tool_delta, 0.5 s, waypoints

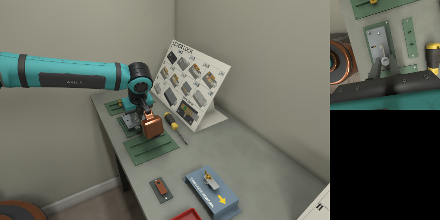R -129 511 680, -16 95 28, 88 2 47, 23. Camera 574, -1 57 82, 100 2 0

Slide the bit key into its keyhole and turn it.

R538485487501415506477
